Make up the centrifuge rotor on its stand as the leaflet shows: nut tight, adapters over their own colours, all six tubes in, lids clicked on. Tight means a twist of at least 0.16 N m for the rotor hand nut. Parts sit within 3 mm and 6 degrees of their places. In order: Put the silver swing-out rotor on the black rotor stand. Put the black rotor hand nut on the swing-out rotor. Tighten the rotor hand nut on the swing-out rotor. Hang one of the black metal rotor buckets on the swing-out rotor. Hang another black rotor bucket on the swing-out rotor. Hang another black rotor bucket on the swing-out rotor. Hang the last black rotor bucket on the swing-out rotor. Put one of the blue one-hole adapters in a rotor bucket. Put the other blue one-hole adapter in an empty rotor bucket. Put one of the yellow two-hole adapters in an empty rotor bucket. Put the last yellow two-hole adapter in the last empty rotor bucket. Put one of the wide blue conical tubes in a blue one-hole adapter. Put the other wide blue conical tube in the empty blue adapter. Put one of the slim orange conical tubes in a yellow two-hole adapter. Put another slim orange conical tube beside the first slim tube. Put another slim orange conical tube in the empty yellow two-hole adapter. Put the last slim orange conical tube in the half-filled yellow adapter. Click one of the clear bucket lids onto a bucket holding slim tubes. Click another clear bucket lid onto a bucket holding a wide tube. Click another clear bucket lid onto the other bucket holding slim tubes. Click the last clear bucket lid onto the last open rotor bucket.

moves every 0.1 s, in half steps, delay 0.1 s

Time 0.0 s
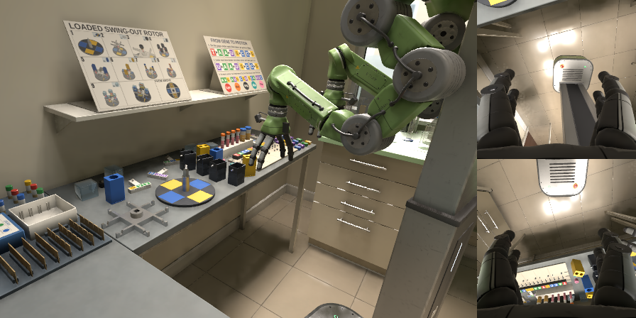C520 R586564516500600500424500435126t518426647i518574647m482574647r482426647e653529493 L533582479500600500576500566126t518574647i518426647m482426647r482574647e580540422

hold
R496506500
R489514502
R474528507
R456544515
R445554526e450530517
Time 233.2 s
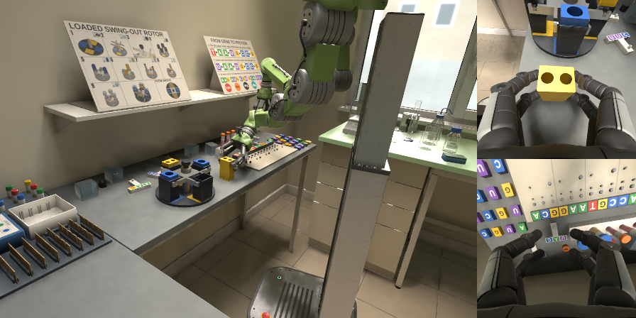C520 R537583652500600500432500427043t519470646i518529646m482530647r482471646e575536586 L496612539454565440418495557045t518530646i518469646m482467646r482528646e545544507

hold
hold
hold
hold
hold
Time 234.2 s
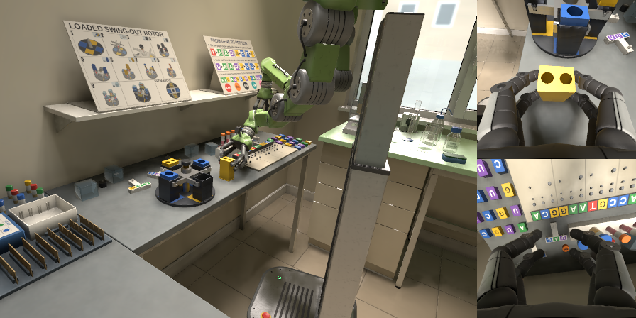C520 R537583652500600500432500427043t519470646i518529646m482530647r482471646e575536586 L496612539454565440418495557045t518530646i518469646m482467646r482528646e545544507

hold
hold
hold
hold
hold
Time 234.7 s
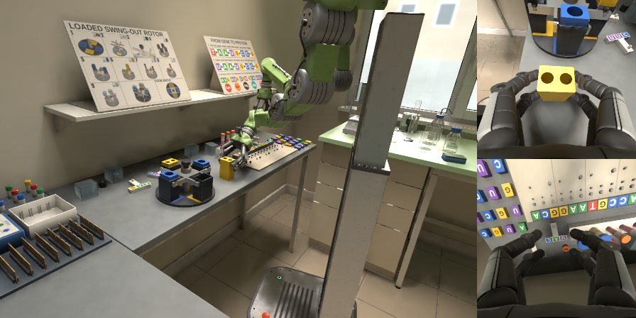C520 R537583652500600500432500427043t519470646i518529646m482530647r482471646e575536586 L496612539454565440418495557045t518530646i518469646m482467646r482528646e545544507

hold
hold
hold
hold
hold
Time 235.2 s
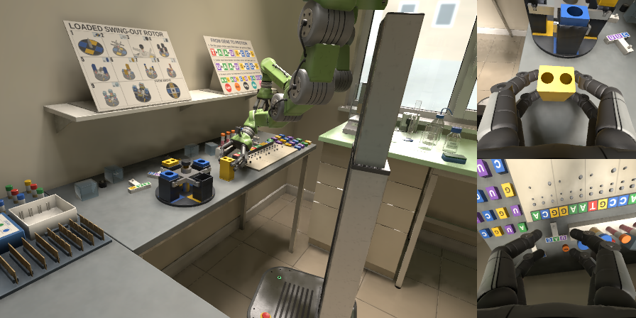C520 R537583652500600500432500427043t519470646i518529646m482530647r482471646e575536586 L496612539454565440418495557045t518530646i518469646m482467646r482528646e545544507

Rt500497500i500503500m500503499r500497500 Lt500483495i500525493m500529490r500475492
Rt500496500i500505500m500504499r500495500 Lt500493499i500510499m500511498r500490498
Rm500504500 Lt500501500i500499500m500499500r500501500
Lt500501500i500499500m500499500
Lt500502500i500499500m500499500r500502500
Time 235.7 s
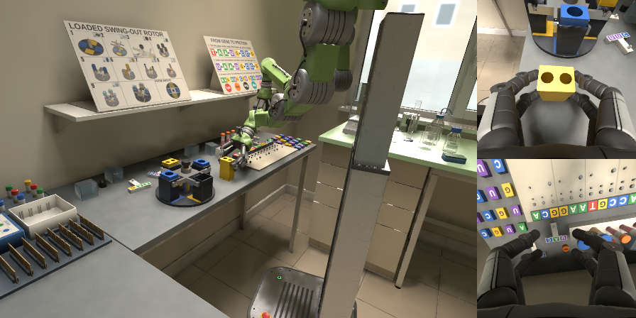C520 R537583652500600500432500427051t519467646i518533646m482534646r482466646e575536586 L496612539454565440418495557049t518531646i518467646m482465647r482530646e545544507

Lt500502500i500499500m500499500r500502500
Lt500505500i500496500m500496500r500506500
Lt500507500i500493500m500493500r500509500
Li500494500m500495500
Li500497500m500499500
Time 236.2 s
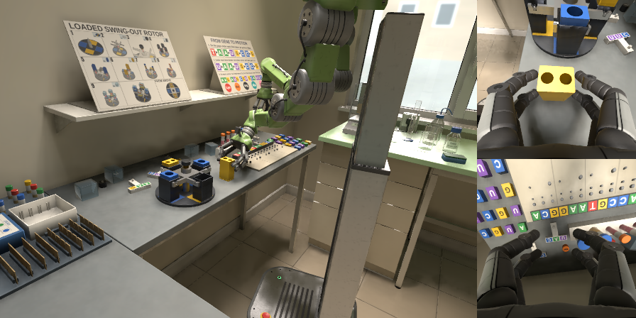C520 R537583652500600500432500427051t519467646i518534646m482534647r482466646e575536586 L496612539454565440418495557061t518538646i518461647m482459647r482538647e545544507

hold
hold
R500498496
R493500484
R482502469 L501496496
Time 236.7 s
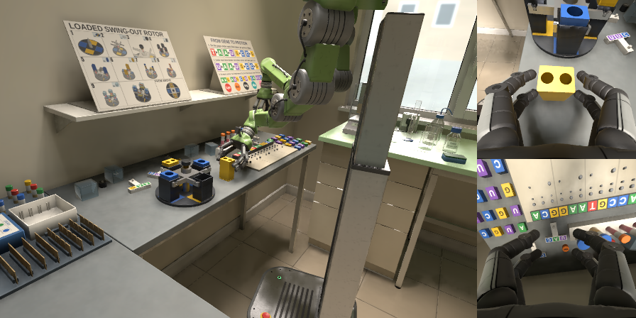C520 R536583651500600500432500426051t519467646i518534646m482534647r482466646e575536586 L496612539454565440418495557063t518539646i518460646m482460647r482539646e545544507

R466506444 L501484496
R451510421 L501466496
R444512407500498500500 L501438496
R443514405 L500414494500496500500
R443514405 L492404482503488497500
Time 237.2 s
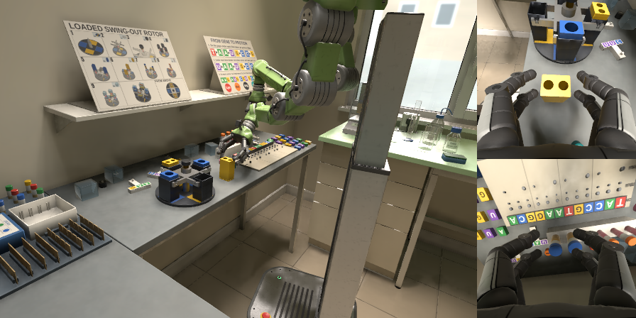C520 R523586631500600500433501426051t519467646i518534646m482534647r482466646e575537576 L496600539455566440417495556063t518539646i518460646m482460647r482539646e545541504

R440514406 L480406462508480495500
R442514407 L467434436512474492500
R444514403 L456464414512470492500
R449514401499498502500 L452484402514468492500
R452512398499496502500 L452492398516468493500
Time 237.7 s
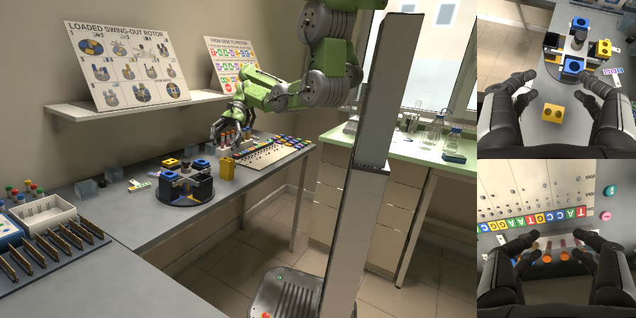C520 R508590606500600501433501426051t519467646i518534646m482534647r482466646e575537568 L487585521474575440406496535063t518539646i518460646m482460647r482539646e542534492

R462512395497494501500e497508480 L452494398517466494500
R471512394497494501500 L453496400519464495500
R478512391497492501500 L453494400519464497500
R483508390499492502500 L452494402520462499500
R487508390499494502500 L452496402520462499500
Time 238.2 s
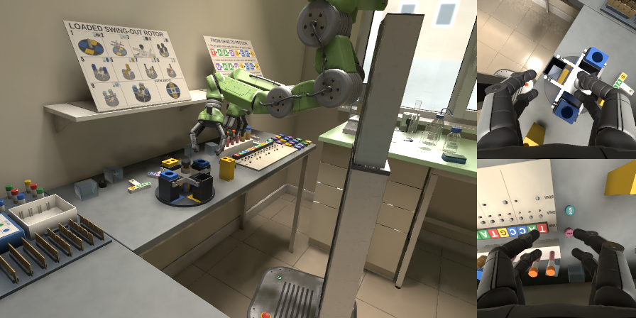C520 R499593577500600501438500422051t519467646i518534646m482534647r482466646e575538563 L474584495497587450400497501063t518539646i518460646m482460647r482539646e538534480

R490510389498494499500 L453496400521462502500
R490510389498494499500 L455496401520462504500
R491508391 L455496401519462505500
R492508400497496501500 L455494401519464505500
R493506414497496501500 L455494401519464507500
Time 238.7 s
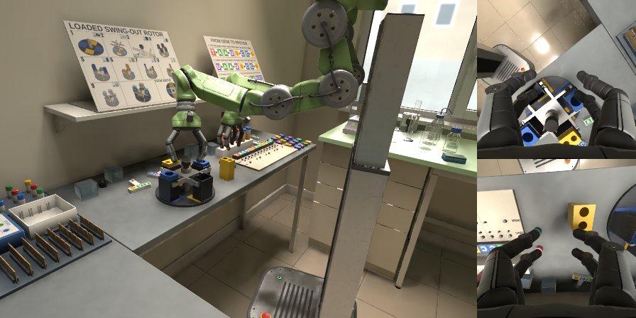C520 R496596548500600501441501419051t519467646i518534646m482534647r482466646e573538558 L462584468510595470406499466063t518539646i518460646m482460647r482539646e531533472

R497504437 L455496401518464509500
R497502463498498499500 L457496402517466511500
R500502483 L458494404517468511500
L456494403515468512500
L456494403512468513500
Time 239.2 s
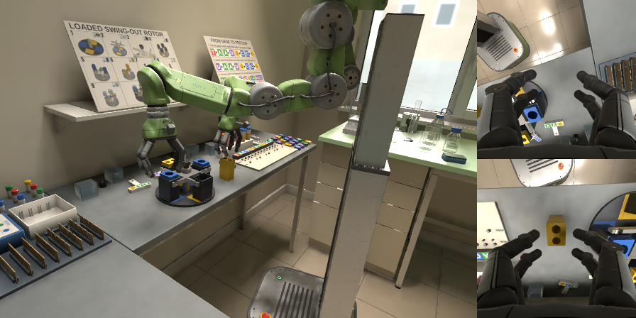C520 R495597538500600500443500418051t519467646i518534646m482534647r482466646e570537555 L449583442509599490422500437063t518539646i518460646m482460647r482539646e519531461

R503498503 L457494406510470513500
L463496415509476510500
L466496427507482509500
L477496450503488508500
L488496472500492504500
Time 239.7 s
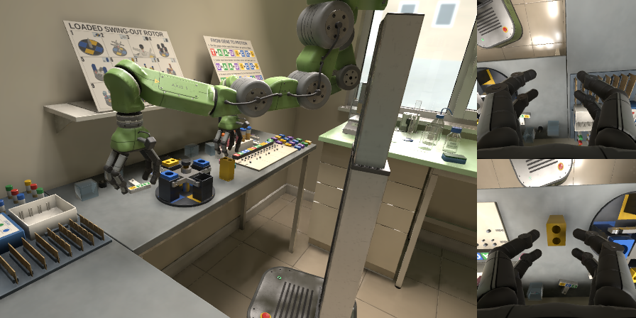C520 R495597538500600500443500418051t519467646i518534646m482534647r482466646e570537555 L439583420502600500437501423063t518539646i518460646m482460647r482539646e509527449

L495498490
L500498500499500502500
L501498503499500502500
hold
hold
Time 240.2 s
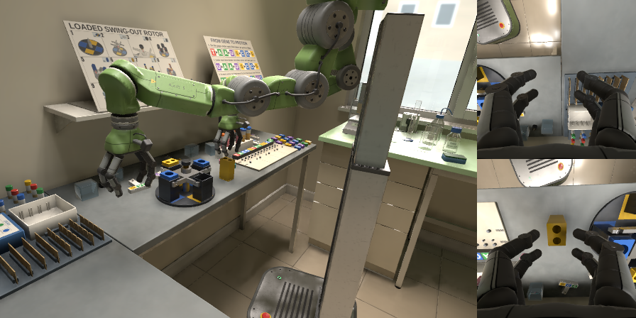C520 R495597538500600500443500418051t519467646i518534646m482534647r482466646e570537555 L438583419501600500438500421063t518539646i518460646m482460647r482539646e509527448

hold
hold
L503496503
R503500503 L504496506
hold
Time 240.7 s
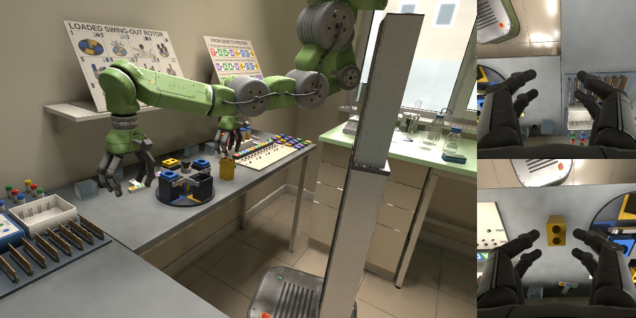C520 R495597538500600500443500418051t519467646i518534646m482534647r482466646e570537556 L438583419500600500438500421063t518539646i518460646m482460647r482539646e509527448

L503498503
hold
hold
hold
hold
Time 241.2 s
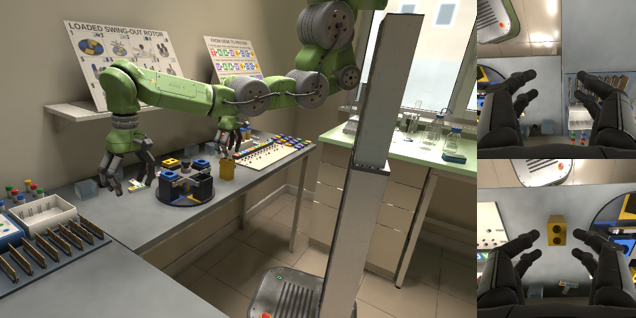C520 R495597538500600500443500418051t519467646i518534646m482534647r482466646e570537556 L438583419501600500438500421063t518539646i518460646m482460647r482539646e509527448

hold
hold
hold
hold
hold
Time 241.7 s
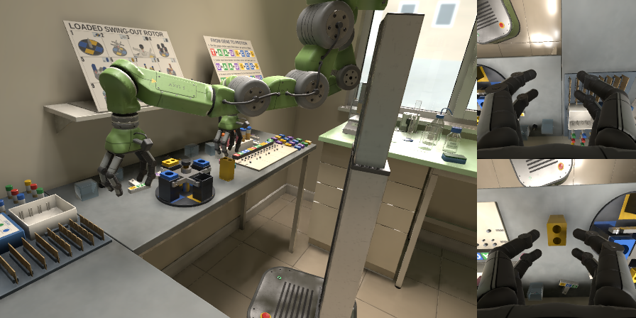C520 R495597538500600500443500418051t519467646i518534646m482534647r482466646e570537556 L438583419501600500438500421063t518539646i518460646m482460647r482539646e509527448

hold
hold
hold
hold
hold
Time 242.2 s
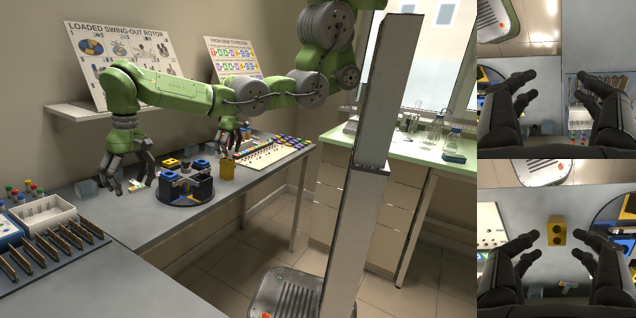C520 R495597538500600500443500418051t519467646i518534646m482534647r482466646e570537556 L438583419501600500438500421063t518539646i518460646m482460647r482539646e509527448

hold
hold
hold
hold
hold
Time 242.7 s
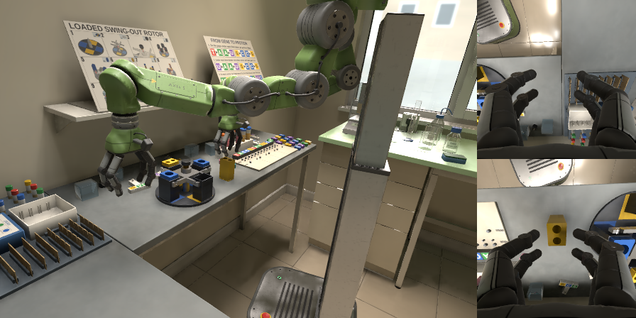C520 R495597538500600500443500418051t519467646i518534646m482534647r482466646e570537556 L438583419501600500438500421063t518539646i518460646m482460647r482539646e509527448

R504508501e502494501
R504520501499502502500
R502534501
R502542501
R502534501
